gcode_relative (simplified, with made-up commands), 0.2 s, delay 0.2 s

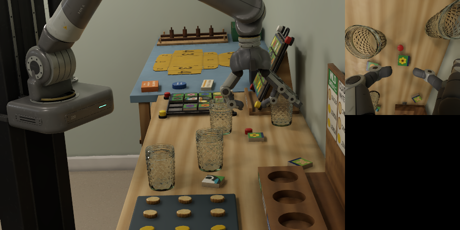R 611 236 92, 2 2 -100, 81 58 3, 48, tips 0 -36 158, 30 124 157, 0 35 160, -30 123 159. Base. Camera 1367 -1140 563, -58 76 -30, 81 59 -6

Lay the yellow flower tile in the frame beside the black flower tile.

G91 G1 X0.3 Y0.2 Z-11.6 A0.1 B0.0 C-0.4 S48.4
